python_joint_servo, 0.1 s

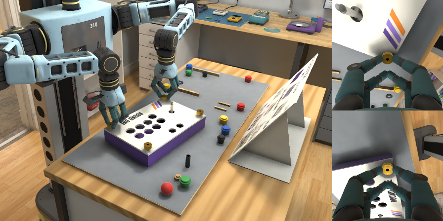R joints 100 49 -99 122 -85 81 86, 397 -128 84, 2 8 -100, -97 24 0, 16, tips 18 -16 130, 19 16 130, -19 5 126, -19 -4 127. L joints 105 43 -105 118 -81 86 -86, 395 140 83, -3 7 -100, -93 -37 0, 16, tips 19 16 129, 19 -16 130, -19 -5 126, -19 4 126. Torso joints 657. Base. Camera 1082 -743 679, -52 68 -52, 78 63 3
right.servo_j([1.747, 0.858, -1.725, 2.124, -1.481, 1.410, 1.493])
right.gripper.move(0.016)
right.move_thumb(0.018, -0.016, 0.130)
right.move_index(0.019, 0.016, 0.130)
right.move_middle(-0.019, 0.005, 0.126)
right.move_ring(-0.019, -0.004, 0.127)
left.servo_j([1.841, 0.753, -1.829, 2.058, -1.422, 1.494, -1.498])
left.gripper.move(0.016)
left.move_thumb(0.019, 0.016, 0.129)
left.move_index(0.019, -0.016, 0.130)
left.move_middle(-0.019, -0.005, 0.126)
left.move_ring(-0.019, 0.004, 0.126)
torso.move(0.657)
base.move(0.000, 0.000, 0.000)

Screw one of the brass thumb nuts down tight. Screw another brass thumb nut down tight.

right.servo_j([1.759, 0.854, -1.740, 2.123, -1.524, 1.413, 2.110])
right.gripper.move(0.002)
right.move_thumb(0.018, 0.015, 0.112)
right.move_index(0.019, -0.027, 0.097)
right.move_middle(-0.019, -0.027, 0.100)
right.move_ring(-0.019, 0.028, 0.100)
left.servo_j([1.823, 0.753, -1.813, 2.056, -1.481, 1.495, -2.101])
left.gripper.move(0.001)
left.move_thumb(0.019, -0.013, 0.112)
left.move_index(0.019, 0.027, 0.098)
left.move_middle(-0.019, 0.027, 0.100)
left.move_ring(-0.019, -0.027, 0.100)
torso.move(0.658)
